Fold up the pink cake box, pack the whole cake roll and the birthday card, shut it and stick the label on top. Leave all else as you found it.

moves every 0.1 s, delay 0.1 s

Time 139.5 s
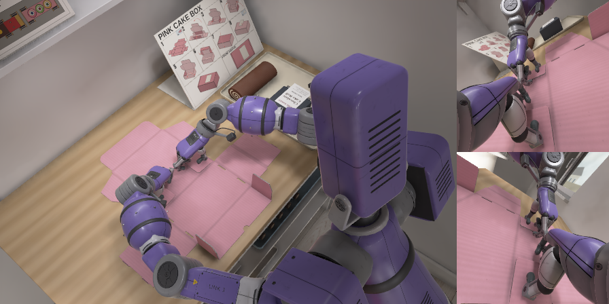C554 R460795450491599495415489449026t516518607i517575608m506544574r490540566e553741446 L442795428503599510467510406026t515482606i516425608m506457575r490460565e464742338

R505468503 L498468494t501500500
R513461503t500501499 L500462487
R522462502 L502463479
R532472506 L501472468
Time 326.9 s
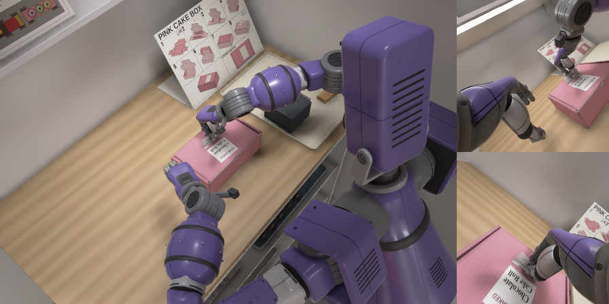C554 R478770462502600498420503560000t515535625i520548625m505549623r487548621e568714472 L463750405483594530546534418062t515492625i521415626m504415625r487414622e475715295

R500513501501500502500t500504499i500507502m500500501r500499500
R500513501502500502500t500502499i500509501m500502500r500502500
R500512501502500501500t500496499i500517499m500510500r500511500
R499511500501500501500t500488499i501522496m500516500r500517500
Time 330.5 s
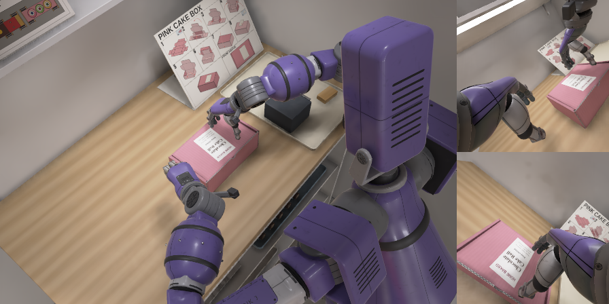C554 R491759461507600496421508560082t515499624i521596625m504596625r487596622e576709477 L463750405483594530546534418062t515492625i521415626m504415625r487414622e475715295

R521478508
R511488504
hold
R500500500
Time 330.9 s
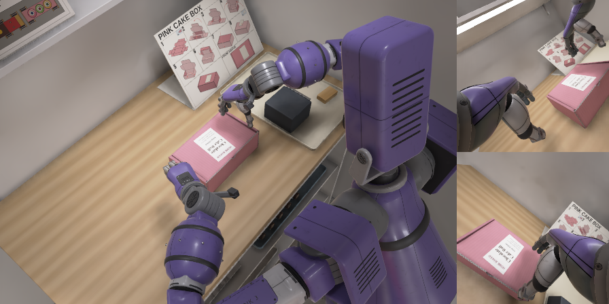C554 R498751464507600496421508560084t515498624i521596625m504596625r487596621e585704480 L463750405483594530546534418062t515492625i521415626m504415625r487414622e475715295

hold
hold
hold
hold
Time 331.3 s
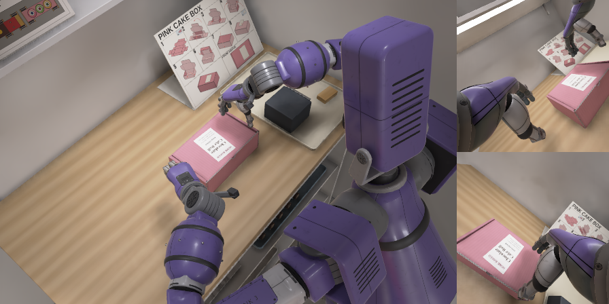C554 R498751464507600496421509560084t515498624i521596625m504596625r487596621e585704480 L463750405483594530546534418062t515492625i521415626m504415625r487414622e475715295

hold
hold
hold
hold
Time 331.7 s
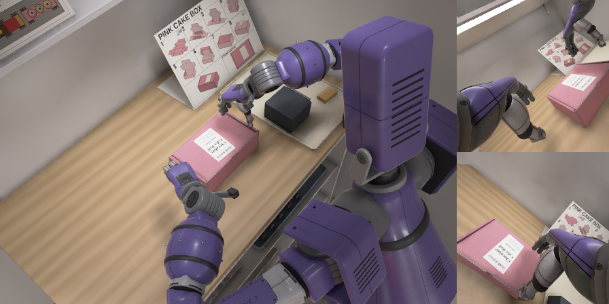C554 R498751464507600496421509560084t515498624i521596625m504596625r487596621e585704480 L463750405483594530546534418062t515492625i521415626m504415625r487414622e475715295

done
